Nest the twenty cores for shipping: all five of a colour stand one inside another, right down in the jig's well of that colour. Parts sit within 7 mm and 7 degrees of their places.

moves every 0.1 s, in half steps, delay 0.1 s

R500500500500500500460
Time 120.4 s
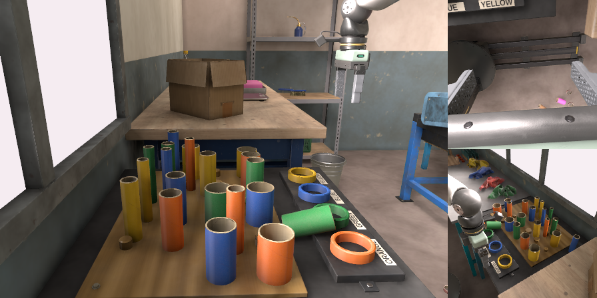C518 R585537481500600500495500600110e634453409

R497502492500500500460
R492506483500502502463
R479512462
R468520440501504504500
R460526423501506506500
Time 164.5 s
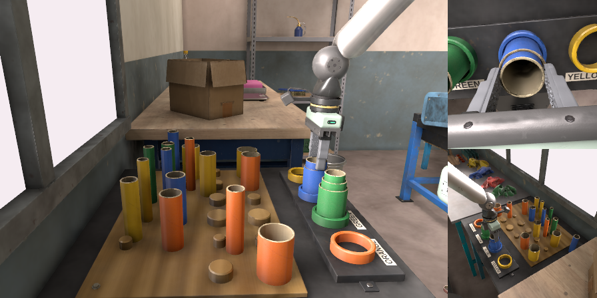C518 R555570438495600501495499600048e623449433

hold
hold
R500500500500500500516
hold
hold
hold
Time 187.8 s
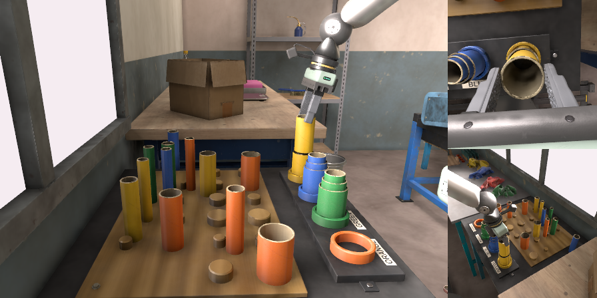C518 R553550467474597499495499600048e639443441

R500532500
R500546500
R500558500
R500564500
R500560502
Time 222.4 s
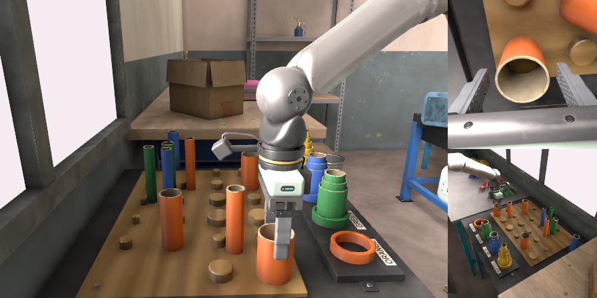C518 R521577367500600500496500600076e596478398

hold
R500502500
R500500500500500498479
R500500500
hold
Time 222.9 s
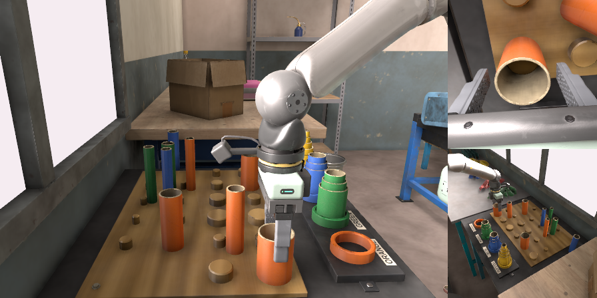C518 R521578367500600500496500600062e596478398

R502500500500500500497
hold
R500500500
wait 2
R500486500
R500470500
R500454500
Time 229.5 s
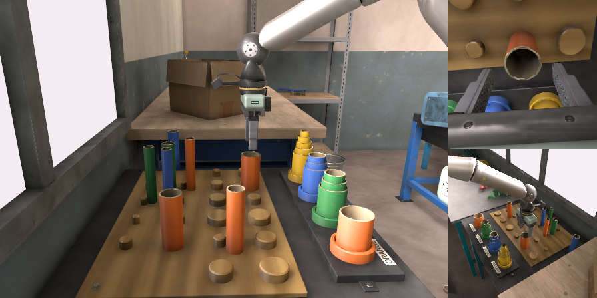C518 R517563455500600500496500600068e597467436

R500528500
R500536500
R500534500
R500526500
R500516500
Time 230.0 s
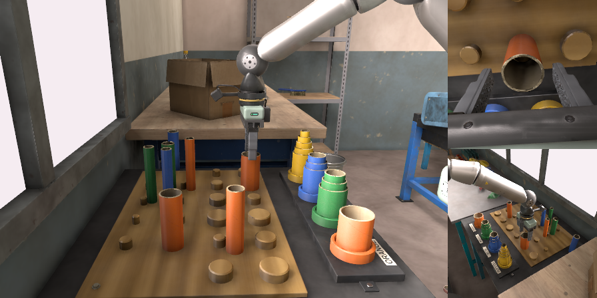C518 R517570455500600500496500600068e595469436

hold
hold
R502498500500498500479
hold
hold
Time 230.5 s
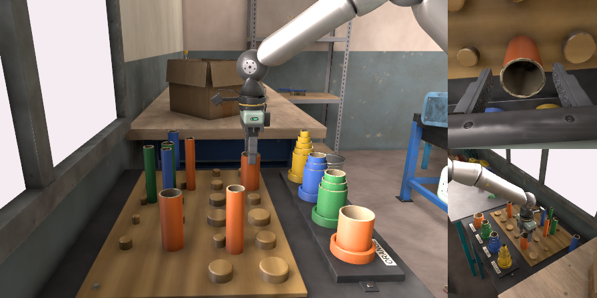C518 R517572455500600500495500600068e594470436

hold
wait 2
R498486500
R500470500
R500456502
R500446498
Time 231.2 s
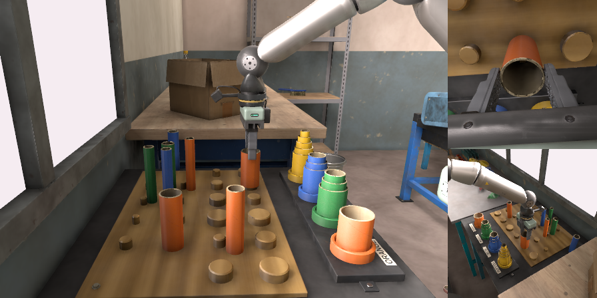C518 R517570455500600500495500600049e595469436

R508436485
R518430467
R530436448
R537448431
R544458420
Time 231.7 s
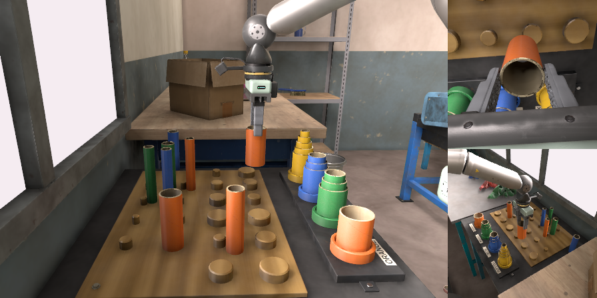C518 R521552448500600500495500600049e604461433

R546466417
R546472415
R548476415
R547480413
R547482413
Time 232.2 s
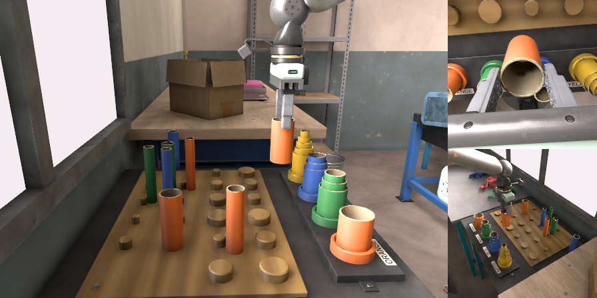C518 R534543425500600500495500600049e618452426

R547484413
R549486413
R549492413
R547498413
R547506411
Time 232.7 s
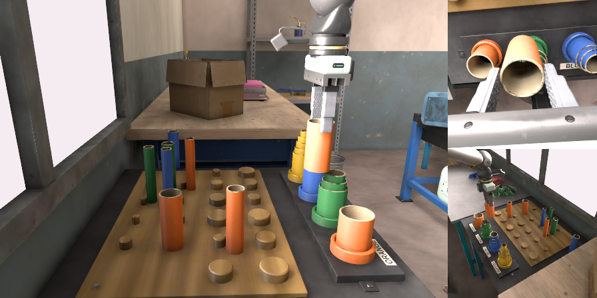C518 R547539401500600500495500600049e629447421

R546518417498500498500
R534534437
R523544459
R511538478
R505524493
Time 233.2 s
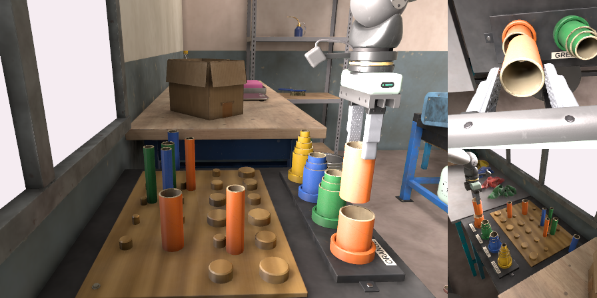C518 R558546381501600500495500600049e631447416

R500512500
hold
hold
hold
R500502500
R500504500
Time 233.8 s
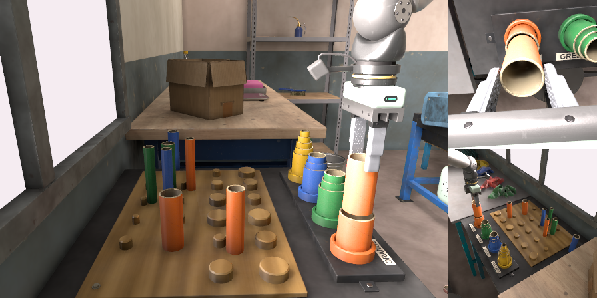C518 R558549380501600499495501600049e630448415

R500508500
R500514500
R500524500
R500532500
R500546500500500502500
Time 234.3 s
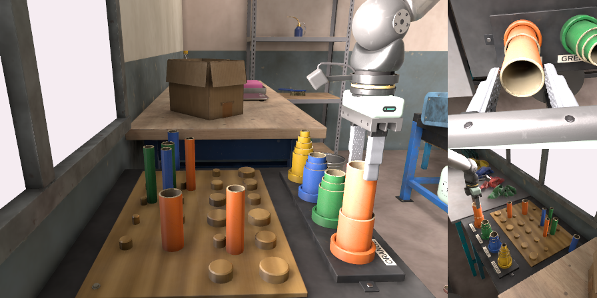C518 R558554380501600499495501600049e628449414

R500558500
R500564500
R500560500
R500540500
R500518500
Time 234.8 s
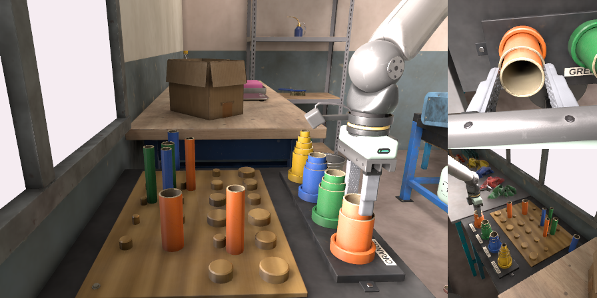C518 R558569380500600500495500600049e622453411

hold
R500502500
R500500500
hold
R500500500500500500515
R500500500
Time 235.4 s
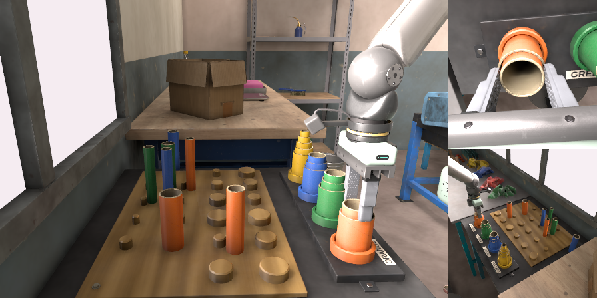C518 R558571380500600499495501600049e621453410

hold
hold
R500498500
R500486500
R496472501
R476464501500500502500
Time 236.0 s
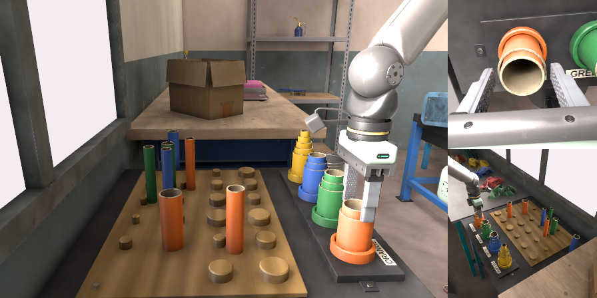C518 R558569380500600499495501600064e621453410

R452460504501500504496
R424466506499500508500
R400476507500500512500
R388484508500500512500
R388488508500500512500
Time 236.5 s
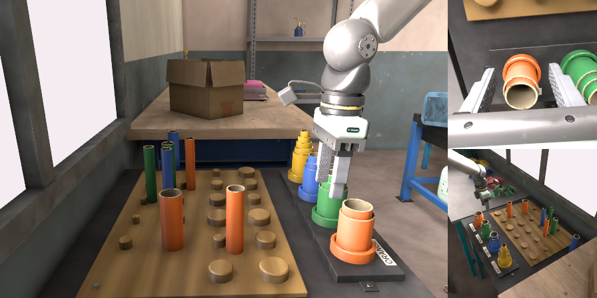C518 R542560382494600499495500600060e617455411

R386490511500500514500
R386492509500502514500
R386492509500502514500
R386494509500500514500
R386496509498500512500
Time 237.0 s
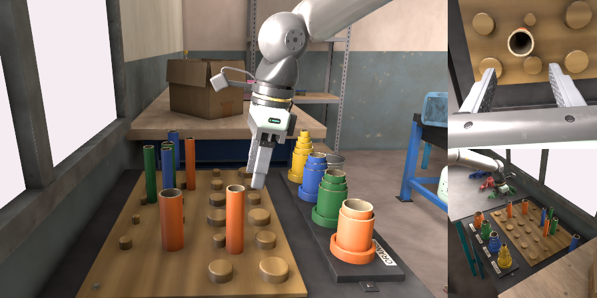C518 R514557384484599499496500600060e602467409

R388498508498500512500
R394500508500500514500
R406504506500500512500
R432508505499500508500
R460510501499500506500
